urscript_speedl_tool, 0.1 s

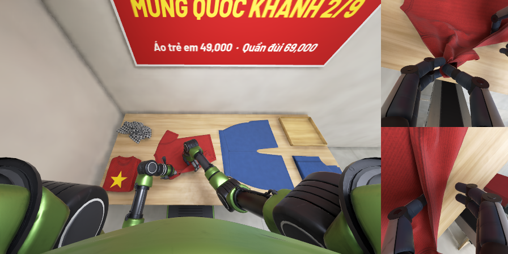R 20 950 250, 30 82 -49, 71 -53 -46, 39, tips 0 -29 145, 12 27 147, -12 28 147. L -134 840 174, 0 100 0, 98 0 18, 0, tips 0 5 141, 12 -7 144, -12 -6 144. Base. Head 0 57. Camera 1788, 0 84 54, 100 0 0

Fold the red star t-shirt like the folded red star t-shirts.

speedl(in_tool([0.022, 0.011, 0.005, 0.00, 0.00, 0.00]), a=5) # right
rq_move(175) # right
set_thumb([0.000, 0.000, 0.000]) # right
set_index([0.000, 0.000, 0.000]) # right
set_middle([0.000, 0.000, 0.000]) # right
speedl(in_tool([0.000, 0.000, 0.000, 0.00, 0.00, 0.00]), a=5) # left
rq_move(255) # left
set_thumb([0.000, 0.000, 0.000]) # left
set_index([0.000, 0.000, 0.000]) # left
set_middle([0.000, 0.000, 0.000]) # left
set_base([0.000, 0.000, 0.00])
set_head([0.00, 0.00])
